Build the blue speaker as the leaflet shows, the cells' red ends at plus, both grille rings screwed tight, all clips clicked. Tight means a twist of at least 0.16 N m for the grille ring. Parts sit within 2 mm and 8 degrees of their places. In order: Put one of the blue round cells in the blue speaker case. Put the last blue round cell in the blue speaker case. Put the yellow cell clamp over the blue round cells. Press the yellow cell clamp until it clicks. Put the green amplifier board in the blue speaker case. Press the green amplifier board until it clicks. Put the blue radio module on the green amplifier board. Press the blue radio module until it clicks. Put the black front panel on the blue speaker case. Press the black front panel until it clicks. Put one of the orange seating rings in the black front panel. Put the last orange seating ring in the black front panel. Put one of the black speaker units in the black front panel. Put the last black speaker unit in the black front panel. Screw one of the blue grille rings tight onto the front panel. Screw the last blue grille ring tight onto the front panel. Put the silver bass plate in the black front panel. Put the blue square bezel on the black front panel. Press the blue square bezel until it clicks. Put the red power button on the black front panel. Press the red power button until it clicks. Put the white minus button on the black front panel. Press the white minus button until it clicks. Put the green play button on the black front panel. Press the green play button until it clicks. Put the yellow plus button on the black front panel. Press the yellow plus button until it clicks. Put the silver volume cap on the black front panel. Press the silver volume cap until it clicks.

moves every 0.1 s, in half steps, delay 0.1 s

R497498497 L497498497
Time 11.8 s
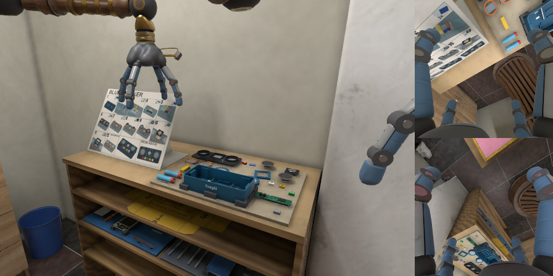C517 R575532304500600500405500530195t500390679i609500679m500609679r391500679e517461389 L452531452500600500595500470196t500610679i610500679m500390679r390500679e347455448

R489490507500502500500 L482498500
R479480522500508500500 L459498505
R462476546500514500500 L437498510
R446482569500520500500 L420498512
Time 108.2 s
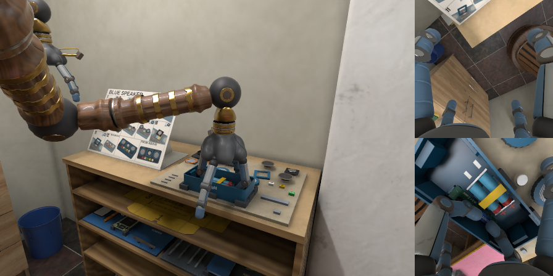C517 R512590402500600500588500452017t500482664i628500670m500519663r373500671e411534386 L359531468500600500595500470196t500610679i610500679m500390679r390500679e265452425

R501492498t500497500m500503500
R502476501500502500500t500493500i507500495m500507500r492500495
R501458508500508500500t500489500i510500493m500511500r489500492
R496452533500522500500t500487501i511500492m500513501r488500492
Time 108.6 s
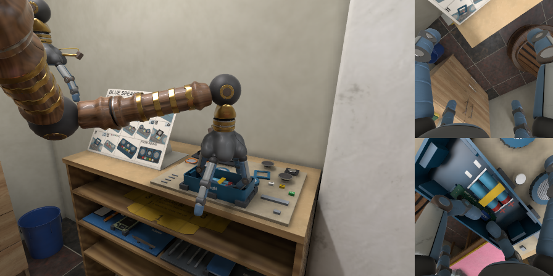C517 R512586403500600500587500450027t500477663i634500666m500523663r366500667e411531388 L359531468500600500595500470196t500610679i610500679m500390679r390500679e265452425

R491454558500536500500i508500494r491500493
R492466576501546498500
R493480585501554498500t500499500i503500498
R494488589503558500500r499500499
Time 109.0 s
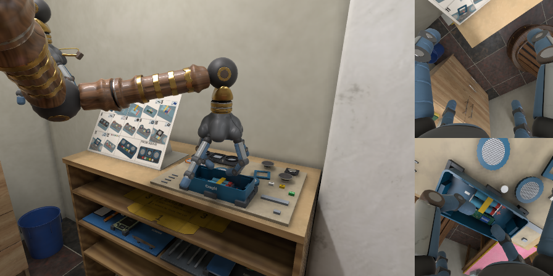C517 R511578417501600500568500427049t500466664i644500659m500534664r355500659e410518395 L359531468500600500595500470196t500610679i610500679m500390679r390500679e265452425

R497490588503560500500i501500499r499500499
R500492588501560498500
R503492588501562498500e521464522
R506494588503562497500
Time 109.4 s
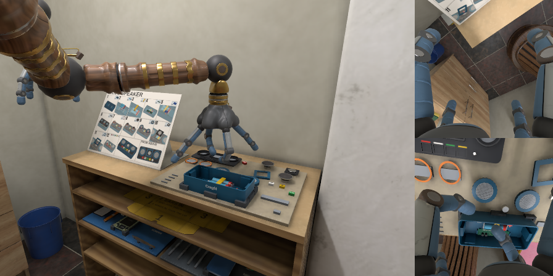C517 R510576437501600499527499404049t500466664i645500658m500535664r354500658e413508401 L359531468500600500595500470196t500610679i610500679m500390679r390500679e265452425

R506496588503560497500i501500500
R506502588501558498500
R506510588501556498500
R504520586504552498500
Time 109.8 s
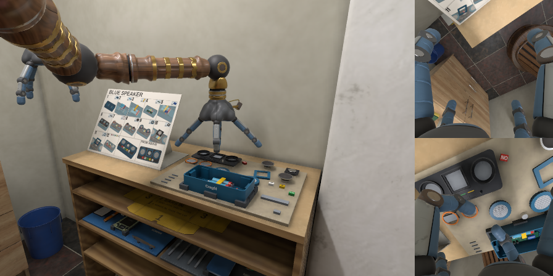C517 R511576458502600498480498402049t500466664i647500657m500535664r354500658e422500406 L359531468500600500595500470196t500610679i610500679m500390679r390500679e264452425

R502532579504546498500
R500538554503530500500
R500538526503514500500
R501526506503506500500
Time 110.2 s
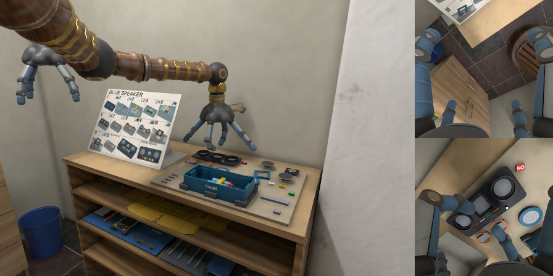C517 R512583473503600497453499412049t500466664i646500657m500535664r354500658e430501408 L359531468500600500595500470196t500610679i610500679m500390679r390500679e264452425

R500508497
hold
hold
R504514495
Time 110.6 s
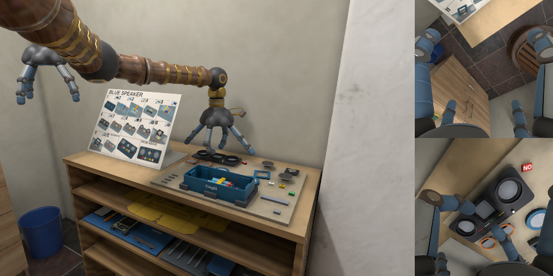C517 R511585474503600498451500413049t500466664i646500657m500535664r354500658e430501408 L359531468500600500595500470196t500610679i610500679m500390679r390500679e264452425

R505528494500498500500
R504528495
R500520497
R500510497
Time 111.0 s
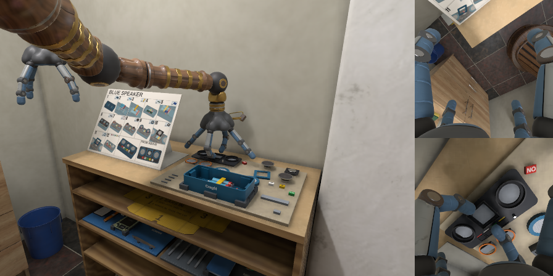C517 R512590473503600498452500412049t500466664i646500657m500535664r354500658e431504407 L359531468500600500595500470196t500610679i610500679m500390679r390500679e264452425

hold
hold
hold
Rt500502499m500497500
Rt500504499m500495500
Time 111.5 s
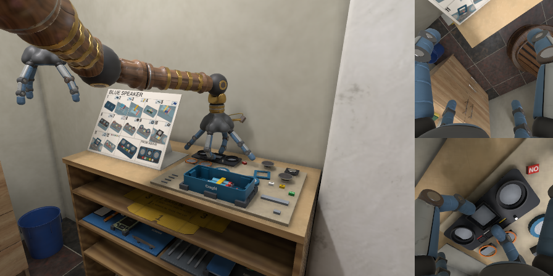C517 R512591473503600498452500412048t500466664i646500657m500534663r354500658e432504407 L359531468500600500595500470196t500610679i610500679m500390679r390500679e265452425

hold
Rt500498500m500495500
R501502496t500499500m500498499
Rt500502498i497500502m500495497r505500504
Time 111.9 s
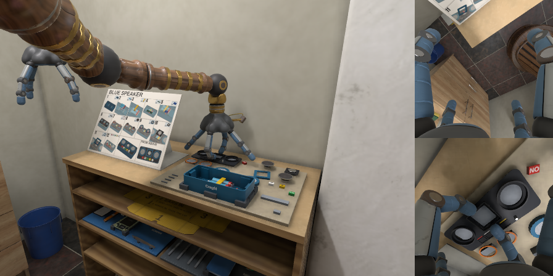C517 R512591473503600498452500412044t500467663i646500657m500530663r354500658e432504407 L359531468500600500595500470196t500610679i610500679m500390679r390500679e264452425

R503500497i495500504m500496498r507500506
R503488497t500504498i493500506r508500506
R502476488t500503498i492500506r508500506
R501466462t500503498i492500506m500495497r507500505
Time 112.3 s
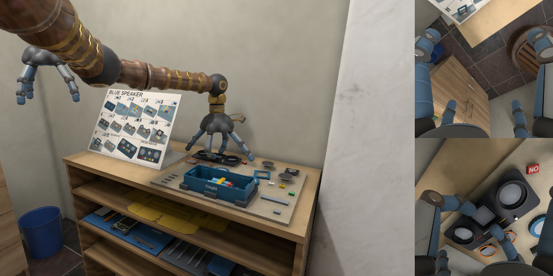C517 R512590473503600498452500412043t500467663i641500662m500530663r362500664e430503407 L359531468500600500595500470196t500610679i610500679m500390679r390500679e264452425

R499462432i493500505m500494497r507500505e461502491
R501468408t500504498i492500505m500493496r508500505
R501476392i492500505m500492495r508500505
R502480388t500505497i492500505m500491495r508500505
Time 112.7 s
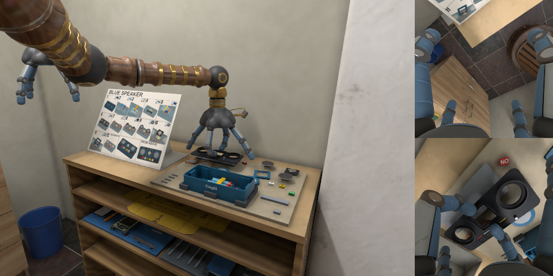C517 R512583457503600499452501412043t500467663i631500669m500530663r370500670e418504404 L359531468500600500595500470196t500610679i610500679m500390679r390500679e264452425

R502480388t500506497i492500505r508500504
R500482386i492500504m500490494r507500504
R502482388i494500503r506500503e473516486
R502484390t500506496i495500502r505500502e480518486
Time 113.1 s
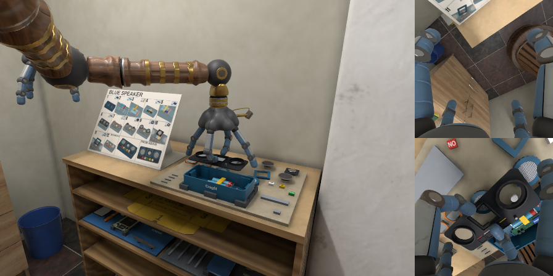C517 R512578433503600500452501412043t500467663i621500675m500530663r379500675e409506401 L359531468500600500595500470196t500610679i610500679m500390679r390500679e265452425

R500492399i496500502e486516489
R500506428
R503518458
R502516481
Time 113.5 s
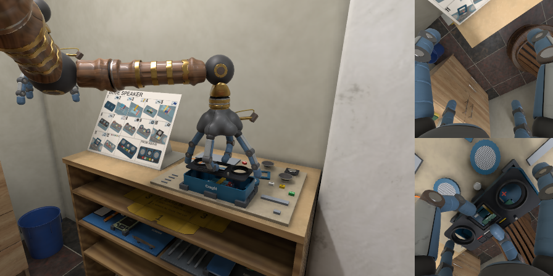C517 R511578414503600499452501412043t500467663i617500677m500530663r384500676e407509398 L359531468500600500595500470196t500610679i610500679m500390679r390500679e265452425

hold
hold
hold
R501504496500502500500
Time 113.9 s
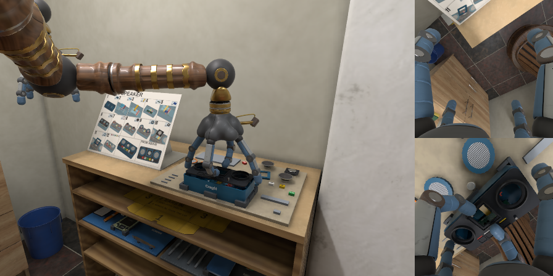C517 R511580413503600498452500412043t500467663i616500677m500530663r384500676e407509398 L359531468500600500595500470196t500610679i610500679m500390679r390500679e265452425

R500512497
R500514497
R500510497
R504506498
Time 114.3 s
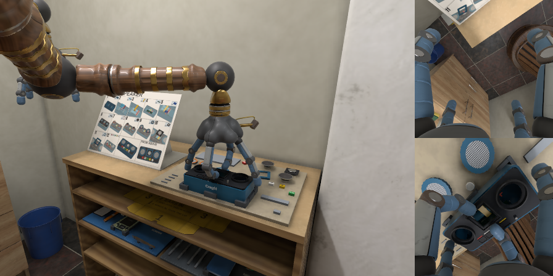C517 R511582413503600498451500413043t500468662i616500677m500530663r384500676e407510398 L359531468500600500595500470196t500610679i610500679m500390679r390500679e265452425

R506506499
R500506497
R494506495
R497506495t500505499i499500500m499489494r501500501
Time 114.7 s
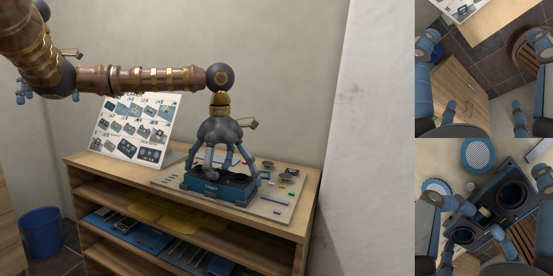C517 R511582413503600498451500413043t500468662i616500677m500531662r384500676e407510398 L359531468500600500595500470196t500610679i610500679m500390679r390500679e265452425

R503504497
hold
hold
R501502498
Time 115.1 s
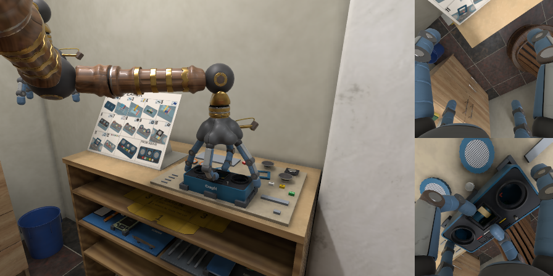C517 R511582413503600498451500413043t500467663i615500677m500530662r385500677e407511398 L359531468500600500595500470196t500610679i610500679m500390679r390500679e265452425

hold
Rt500504498m500492496
Rt500501499m500497498
R501500498t500500501m500501500
R501498498t500499501
R501496498t500499502m500502500
R501488498
R501480496i509500496m500503501r491500496
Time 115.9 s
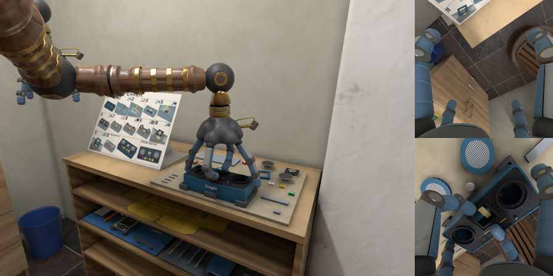C517 R511581413503600498451500413046t500466664i615500677m500532662r385500677e407510398 L359531468500600500595500470196t500610679i610500679m500390679r390500679e265452425

R501486496t500500499i519500490r483500491
Ri520500489r483500490
R501498498i518500488m500501501r484500489
Rt500499500i513500490r485500489
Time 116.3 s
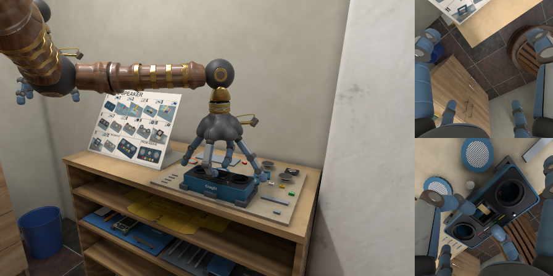C517 R511579413503600498451500413048t500466663i636500666m500534663r367500667e407509398 L359531468500600500595500470196t500610679i610500679m500390679r390500679e265452425

R498500499t500502500i510500492m500498500r487500490
R486500504500500497500t500504499m500495499
R473498511m500496499
R466502513498500496500m500496500
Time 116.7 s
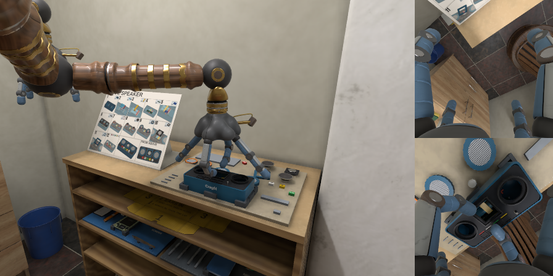C517 R508579415504600498451500413041t500470663i646500658m500530663r354500658e403509397 L359531468500600500595500470196t500610679i610500679m500390679r390500679e265452425

R469508513498500496500t500501500
R481514508m500498500
R496518502t500499500m500497499
R503526497t500502498i498500502m500493496r502500502
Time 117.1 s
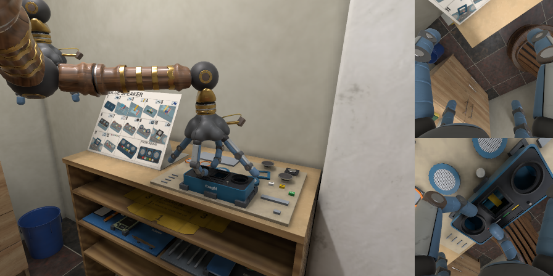C517 R503582417506600497451500413038t500470663i646500658m500528663r354500658e398510394 L359531468500600500595500470196t500610679i610500679m500390679r390500679e265452425

R503530497t500502500i500500499m499500500r500501500
R500538497t500500501m499501501e505524491
R500544497t500502500i499500501m499496499r502500502
R501546496t500506498i497500502m499489495r505499504
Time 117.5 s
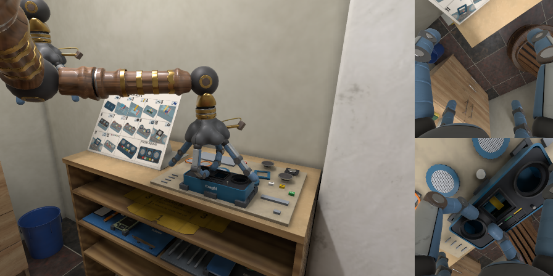C517 R503585417507600498451501413026t500475656i642500662m501521656r355501659e399512393 L359531467500600500595500470196t500610679i610500679m500390679r390500679e265452425

Rt500510496i495500504m499482491r508499506
Rt500510497i492500506m499483491r509500507
Ri492500506m499485493r508500506
R501534498t500505499i495500504m499490495r505500504
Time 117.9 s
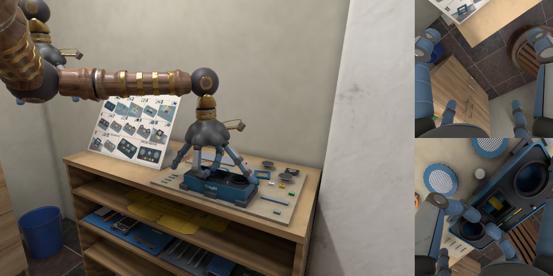C517 R504585417507600497451500413015t500480654i638500664m502514652r365500666e399512393 L359531468500600500595500470196t500610679i610500679m500390679r390500679e265452426

R500514497t500500501i499500501m499500500r499500499
R498492496t500496501i501499499m498507503r495500496
R498480496t500495501i502499499m498509504
R498474496t500495501i501499499m499508503
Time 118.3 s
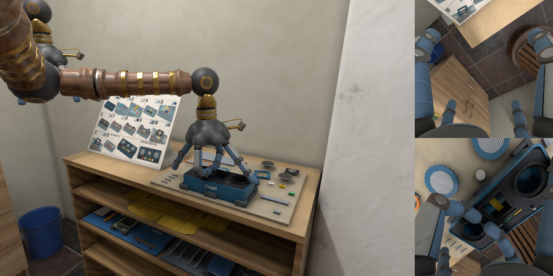C517 R504584417506600497451500413018t500478654i639500664m501516652r363500665e399511393 L360531468500600500595500470196t500610679i610500679m500390679r390500679e265452425

R495476496500506500500t500494505i502500498m500511507r496500497
R496482499500516503500t500492507i504500496m500513509r495500496
R492490504502534504500t500492506i508500493m499512509r494500495
R488498508503552505500t500494504i509500492m499509506r495500496
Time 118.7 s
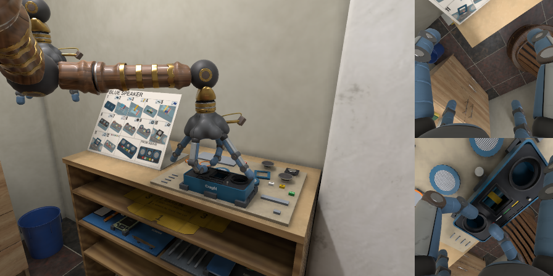C517 R502580417505600497439500421040t500470661i639500664m501529661r358500661e398507395 L359531468500600500595500470196t500610679i610500679m500390679r390500679e265452425

R484500510505562504500t500496502i509500492e500472510
R482500509505562504500t500498502i505500496m500503502r498500498e496474507
R484500507505552504500i505500496m500502501e495476506
R489504504503538503500t500499501i502500498e499484504
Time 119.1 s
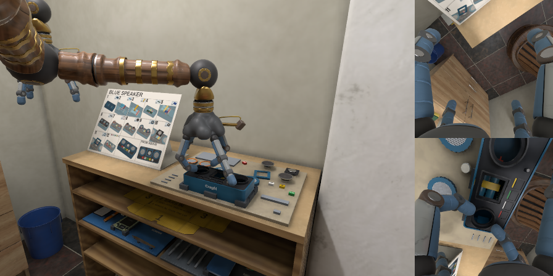C517 R499580420501600499412500452049t500466663i645500659m500534665r355500659e397502397 L359531468500600500595500470196t500610679i610500679m500390679r390500679e265452425

R494510501502520501500r496500497e497496500
R498514499502506501500t500499501i501500499r497500497e501506498
Rr497500497
R503502497t500499501
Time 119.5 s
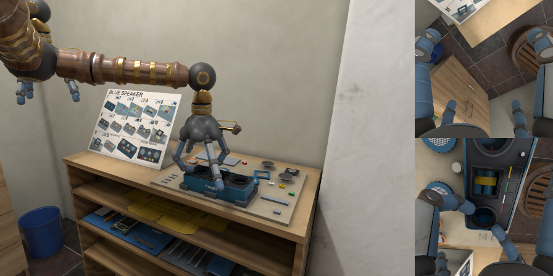C517 R497582421500600500407500464050t500465665i644500659m500535665r355500658e397500397 L359531468500600500595500470196t500610679i610500679m500390679r390500679e265452425

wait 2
Rt500503498m500497498
Rt500506498m500495498
Rt500505498
Rt500499501m500499500
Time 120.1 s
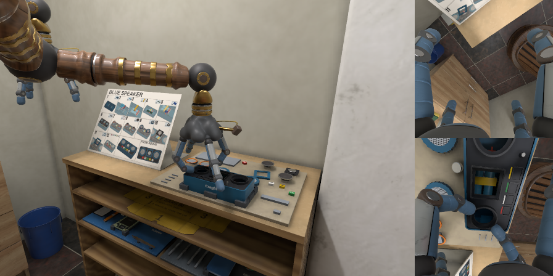C517 R497582421500600500407500464046t500468664i644500659m500534664r354500658e397500397 L359531468500600500595500470196t500610679i610500679m500390679r390500679e265452425

Rt500500499i499500501m500496498r504500504
Rt500502499i495500504r508500506
Ri492500506m500495497
R503496497t500503498i492500506m500494497r508500506
R503494497t500503497i492500506r508500506
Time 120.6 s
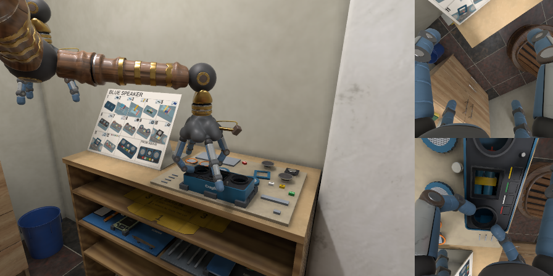C517 R497582421500600500407500464046t500467664i638500664m500533663r362500664e397500397 L359531468500600500595500470196t500610679i610500679m500390679r390500679e265452425

Ri492500505m500495497r508500505
Rt500503498i492500505r508500505
Ri494500504r508500505
Ri493500504r507500504
